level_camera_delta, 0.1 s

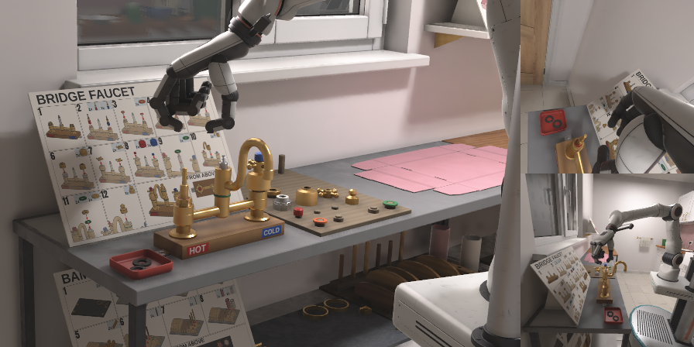R -105 345 1546, -2 100 -10, -100 -1 7, 23, tips 24 36 155, 24 98 157, 9 62 106, -14 57 94, -30 55 84. Base. Camera 559, 1 26 97, 100 -4 0

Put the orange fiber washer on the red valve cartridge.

R540501537500500499499t500499500i500499500m500500500r500500500l500500500 B500500500
